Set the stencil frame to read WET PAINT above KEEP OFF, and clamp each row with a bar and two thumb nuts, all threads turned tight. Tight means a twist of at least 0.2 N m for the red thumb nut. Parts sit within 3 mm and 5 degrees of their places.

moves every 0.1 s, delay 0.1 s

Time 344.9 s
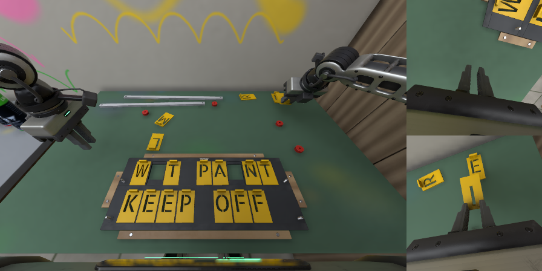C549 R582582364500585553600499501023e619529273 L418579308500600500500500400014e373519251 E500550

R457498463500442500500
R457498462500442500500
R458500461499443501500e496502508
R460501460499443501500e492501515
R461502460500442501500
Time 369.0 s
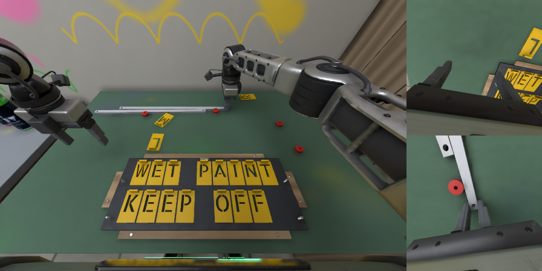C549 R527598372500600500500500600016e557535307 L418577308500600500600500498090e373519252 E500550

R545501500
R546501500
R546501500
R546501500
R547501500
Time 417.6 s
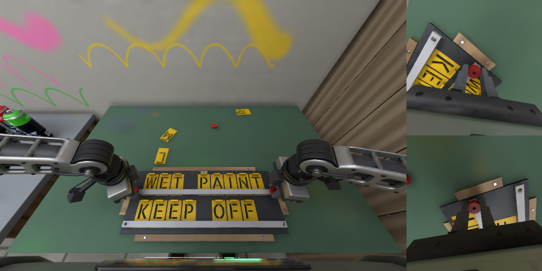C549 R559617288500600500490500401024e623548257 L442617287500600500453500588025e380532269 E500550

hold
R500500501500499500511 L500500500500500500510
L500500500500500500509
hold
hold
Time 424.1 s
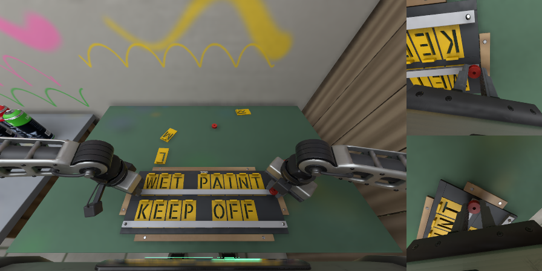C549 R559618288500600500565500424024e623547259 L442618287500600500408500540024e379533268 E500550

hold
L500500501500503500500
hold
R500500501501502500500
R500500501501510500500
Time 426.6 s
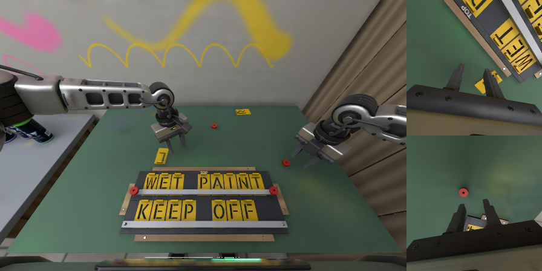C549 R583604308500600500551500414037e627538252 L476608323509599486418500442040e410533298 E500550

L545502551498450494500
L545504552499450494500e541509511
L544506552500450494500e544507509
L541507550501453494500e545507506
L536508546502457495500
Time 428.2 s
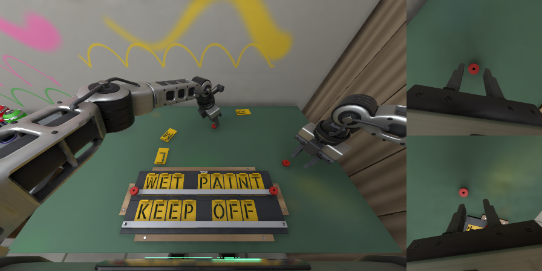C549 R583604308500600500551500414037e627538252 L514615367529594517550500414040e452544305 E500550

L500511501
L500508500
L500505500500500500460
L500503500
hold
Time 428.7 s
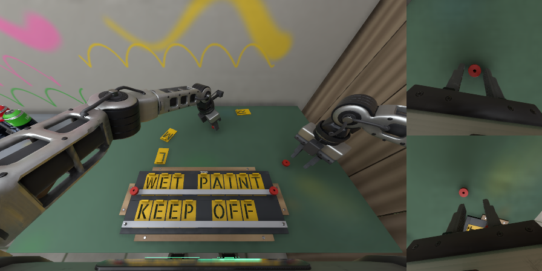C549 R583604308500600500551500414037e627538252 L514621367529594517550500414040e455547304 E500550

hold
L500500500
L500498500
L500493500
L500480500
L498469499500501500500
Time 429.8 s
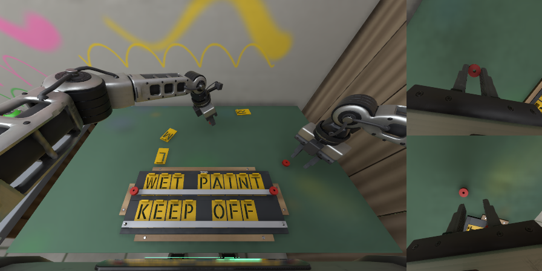C549 R583604308500600500551500414037e627538252 L508607359532594513535501406025e438538306 E500550

L463494444499533501500
L462494442499534500500
L462496442499534500500
L461498442499534500500e461495480
L461499442499534501500
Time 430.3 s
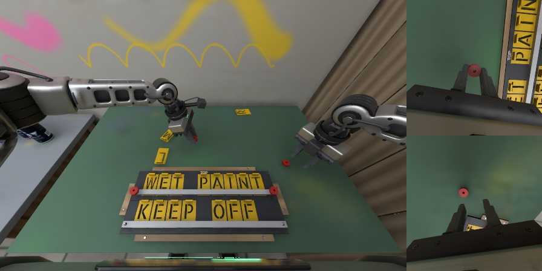C549 R583604308500600500551500414037e627538252 L489604330534594494478501402025e410535298 E500550

L460500442499533501500
L460502442499534500500
L459504442499534500500
L459505443499534501500
L459506443499534501500e475497472
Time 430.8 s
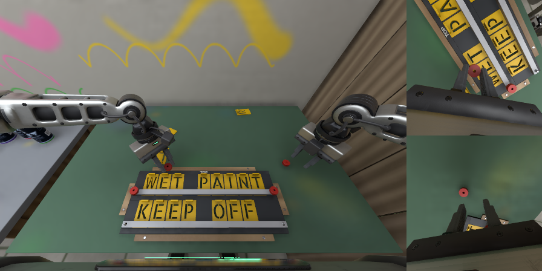C549 R583603308500600500551500414037e627538252 L468604299524594476426501432025e392534285 E500550

L460507444499533501500e477498471
L461507448499532500500e479501469
L464508452499529500500e481501469
L471512461499523501500
L479516472499517501500
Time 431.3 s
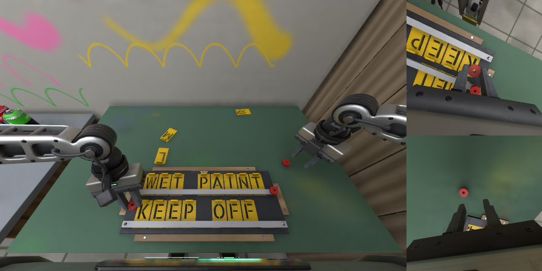C549 R583603308500600500551500414037e627538252 L448608271506594467401501484025e379533268 E500550

L489514486500510500500
L497509495500504500500
L500505499
hold
hold
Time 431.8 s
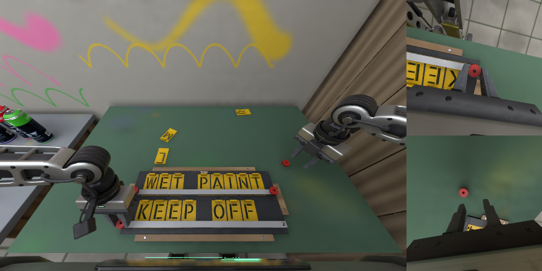C549 R583604308500600500551500414037e627538252 L443613264500594466400500500025e378536265 E500550

hold
L500501501
L500503501
L500504500
L500504500
L500504500
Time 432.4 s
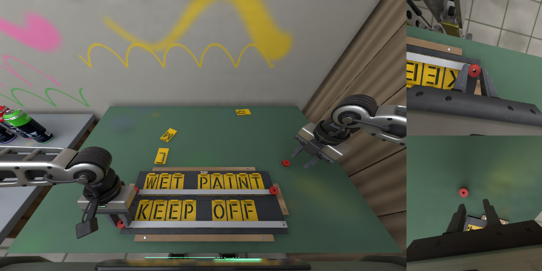C549 R583604308500600500551500414037e627538252 L443615264500594466400500500025e378536265 E500550

L500503500
L500502500
L500502500500499500510
hold
hold
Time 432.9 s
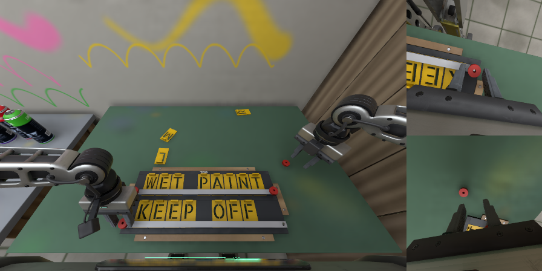C549 R583604308500600500551500414037e627538252 L443616264500594466400500499035e378537265 E500550

hold
L500498500
L500486500
L500473501
L500474500
L499483500
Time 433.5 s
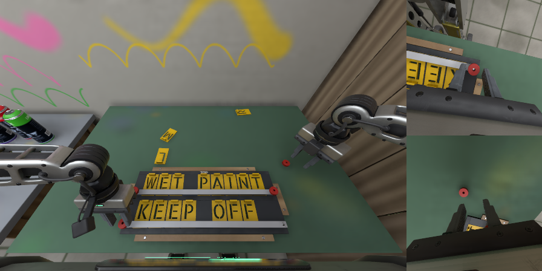C549 R583604308500600500551500414037e627538252 L443610264500594466400500499035e377535264 E500550

hold
L500498499
hold
hold
L500500500 B499500500
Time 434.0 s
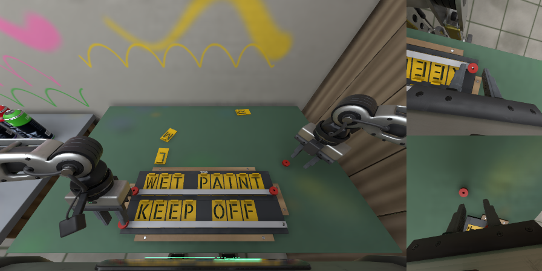C549 R583604308500600500551500414037e627538252 L442606264500594466400500499035e376533262 E500550

B490500500
B475500500
B460500500
B452500500
B454500500
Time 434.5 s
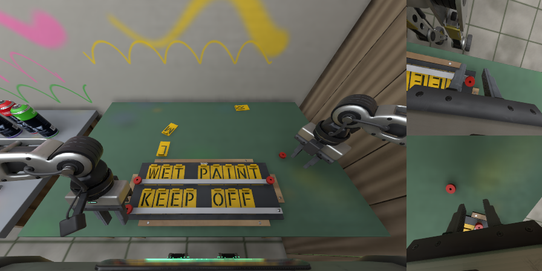C549 R583604308500600500551500414037e627538252 L442606264500594465400500499035e376533262 E500550

B466500500
B483500500
hold
hold
hold
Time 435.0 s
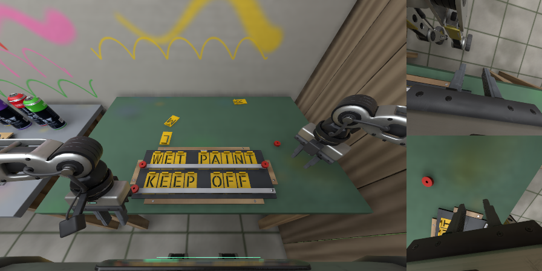C549 R583604308500600500551500414037e627538252 L442606264500594466400500499035e376533263 E500550

hold
hold
hold
R500502510500490500500 L506500504501491500500
R499504522500479500503 L512501508503480500500
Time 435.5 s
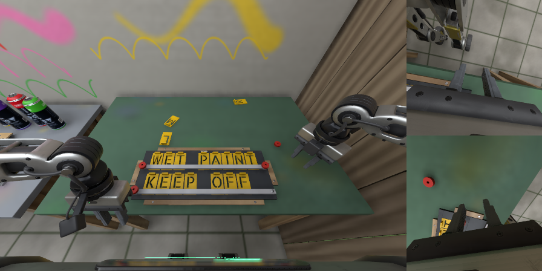C549 R583604309500600500552500415037e627538252 L443606264501594466400500498035e376533262 E500550

R499507535500468500500 L516502514505467501500
R499508544500459500500 L518502520506458502503
R499509549500454500500 L516501524506452503500
R499510548501455500500 L512501527505448504500
R499513539501463500500 L506502527504446505500e500500500
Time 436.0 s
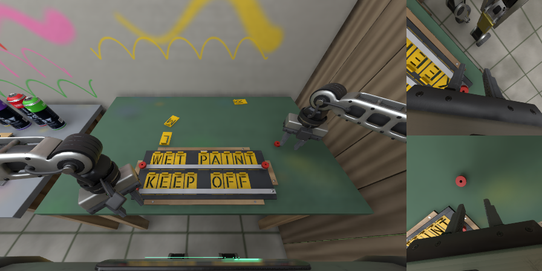C549 R583607327500600499591500459040e620544267 L450607272515597479419500441038e376534262 E500550

R499515528501473500500 L501502525503446505500e501499501
R500511515501485500500 L497502522502447505500
L494501520501447505503
L492501517500446504500
L490501514500446503500
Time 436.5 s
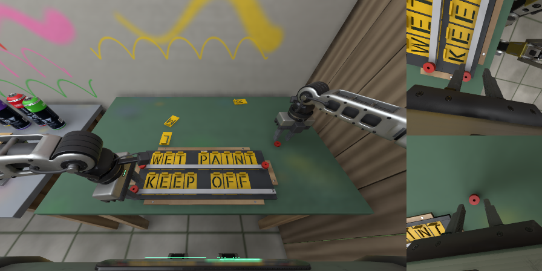C549 R582613340500600500600500500040e614547276 L450608286514599501514499401041e376535262 E500550

L489502510499446503500e500501500
L489502507498446503500e501500503
L489502505498446502500e501501502
L489501503498446501500
L490501500498446501500
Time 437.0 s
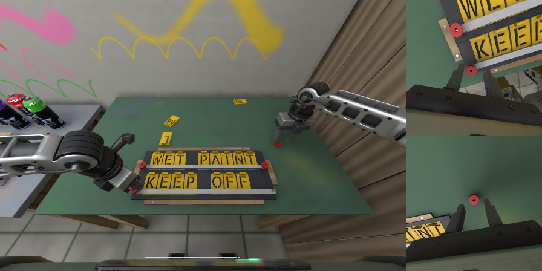C549 R582613340500600500600500500040e614547275 L444608290504600508590500457041e376536262 E500550

L492502498497446500500
L495502497497446500500
L497502496497447499500
L500501495497449499500e501502502
L501502496497453498500e501499502
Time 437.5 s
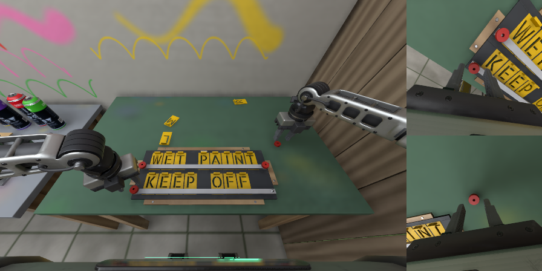C549 R582612340500600500600500500040e614547275 L441609289498600503586500552041e377538262 E500550

L503507497498463498500
L502511498499473499500
L502508499499485499500
L501503500
hold
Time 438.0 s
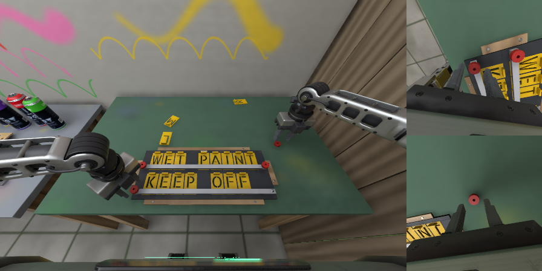C549 R583613340500600500600500500040e614547275 L442613288500600500550500587041e377540262 E500550

hold
R500510500
R500519500
R500521500
R500516500
R499511500
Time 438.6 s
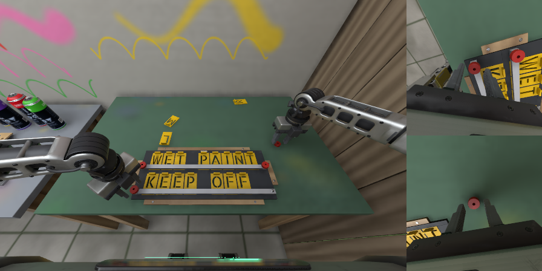C549 R583618340500600500600500500040e613549276 L442613288500600500549500587041e377540262 E500550

R499507500500499500460
hold
hold
R501500500
hold
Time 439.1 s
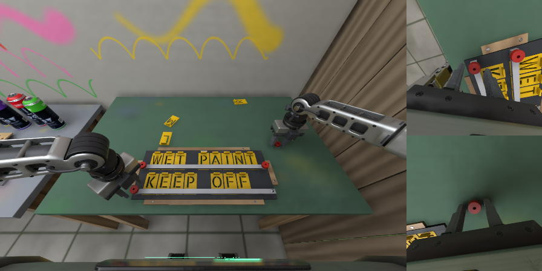C549 R582622340500600500600500501040e612551276 L442613288500600500549500587041e377540262 E500550

hold
hold
R500496500
R500489500
R500477500
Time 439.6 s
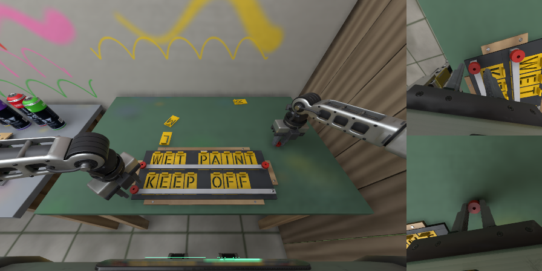C549 R582621340500600500600500500024e612550276 L442613288500600500549500587041e377540262 E500550

R499468499500499500500
R498472496500491500500
R496481492499480500500
R494490487499468500500e506491495
R492495482500459500500
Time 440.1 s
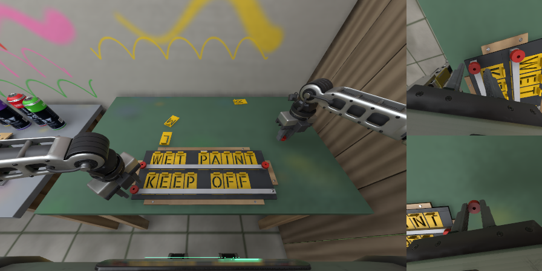C549 R581609337500600500598500521024e615546274 L442613288500600500549500587041e377540262 E500550

R490498479500452500500
R490498478500448500500
R490498478499447500500
R490498477499447500500
R489498477500446500500
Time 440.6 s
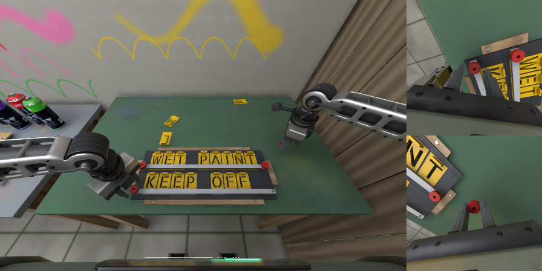C549 R576607326501600500544500590024e619543270 L442613288500600500549500587041e377540262 E500550

R489499477500446501500
R490499478499447500500
R490500478499447500500
R490500478499446500500e504495494
R490500477500446500500e504495493
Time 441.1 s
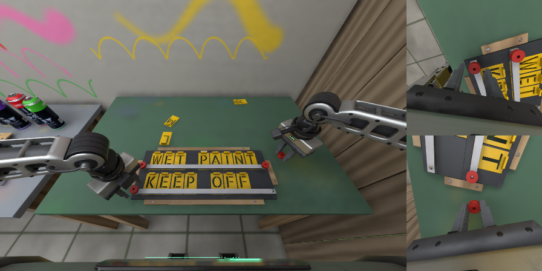C549 R571606315500600500458500591024e622541265 L442613288500600500549500587041e377540262 E500550

R490500477500447500500e503496494
R489502477499447500500e503498495
R489502478499447500500e502498497
R490502478500446500500
R490502478500446501500
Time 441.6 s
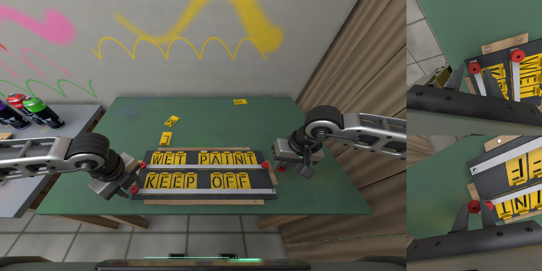C549 R565607302500600500400500505024e623540262 L442613288500600499549500587041e377540262 E500550

R490503478499447500500
R490503478499450500500
R491503480500454500500
R493507484500463500500
R495513489500473500500
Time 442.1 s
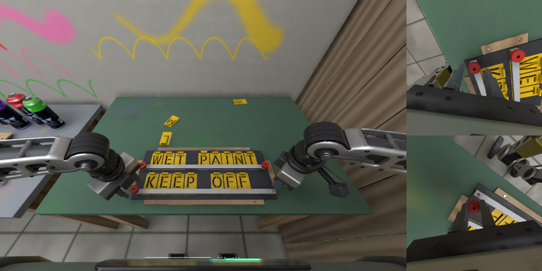C549 R560608291500600500430500429024e624540260 L442613288500600500549500587041e377540262 E500550

R497514494500486500500
R499512498500495500500
R500507500
hold
hold
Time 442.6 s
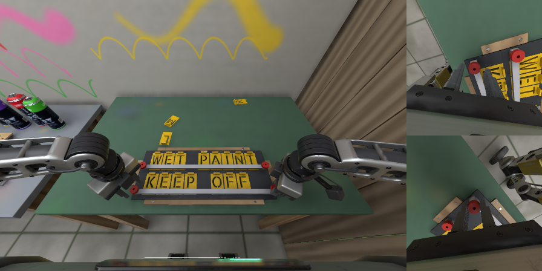C549 R559614288500600500450500413024e623542261 L442613288500600500549500587041e377540262 E500550

R500500500
L500501500
R500502500 L500504500
R500503500 L501508499
R500504500 L500509499
R500504500 L500507500
R500504500 L500505501
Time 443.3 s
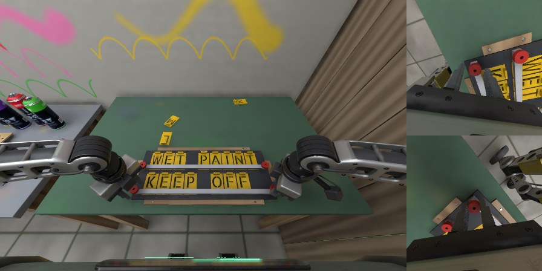C549 R559616288500600500450500413024e623543261 L442615288500600499549500587041e378541263 E500550

R500503500 L500503501
R500502500
R500501500 L500500500501500500460
hold
L500500500500500500500
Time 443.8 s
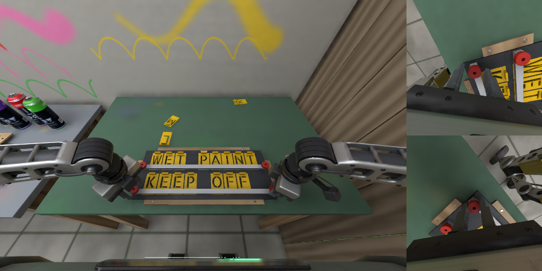C549 R559617288500600500450500413024e623543261 L442617288500600500549500587039e378542263 E500550

hold
R500501500500504500500 L500500499499504500500
R500501500500523500500 L500500499499524500500
R500501500500544500500 L500500499500546500500
R500501500500555500500e500502499 L500500499500556501500
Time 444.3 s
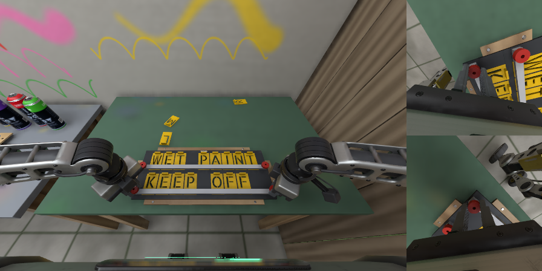C549 R559617288500600500439500421024e623544261 L442617288500600500561500579023e378542263 E500550

R500501500500557500500 L500500499500558501500
R500501500500557500500 L500500499500559500500e501493504
R500501500501557500500 L500500499499559500500
R500501500501558500500 L500500499499559501500
R500501500500558500500 L500500499500559500500
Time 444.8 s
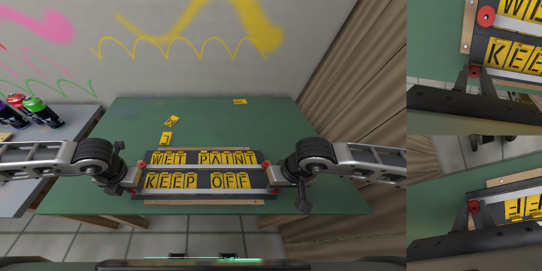C549 R559617288500600500400500500024e623545260 L442617288500600500600500496023e378539264 E500550

R500501500500557500500e499502500 L500500499500559500500
R500501500500557500500 L499500499500559501500
R500501500500558500500 L499500499500559501500e502493505
R500501500500558500500 L499500499500559501500
R499501500500557500500 L499500499500559501500
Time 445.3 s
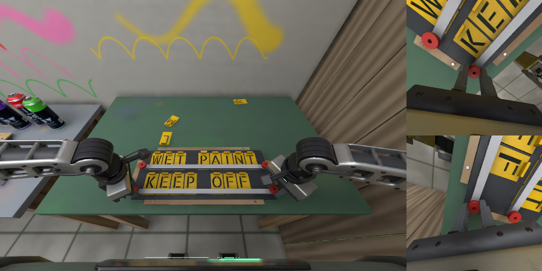C549 R559617288500600500449500586024e623546259 L443617288500600500544500410023e378537266 E500550

R499501500500557500500 L499500499500559501500
R500501501500557500500 L499500499500559500500e502495503
R500501501500557500500 L499500500500559500500
R500501501500557500500 L499500500500559501500
R500501501500557500500 L499500500500559501500e502493505
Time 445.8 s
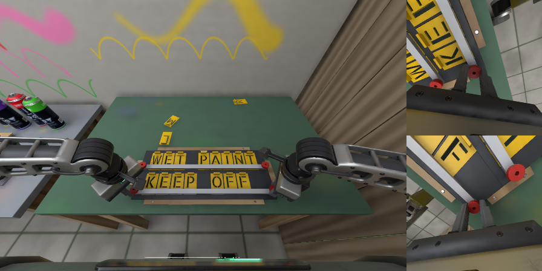C549 R559617288500600500549500587024e623549258 L443617288500600500441500419023e379535267 E500550

R500501501500557500500 L499500500500559500500
R500501501500558500500e499502500 L500500500500559500500
R500501501500558500500 L500500500500558500500
R500501501500557500500 L500500500500559500500e501499501
R500501501500557500500 L500500500500559500500
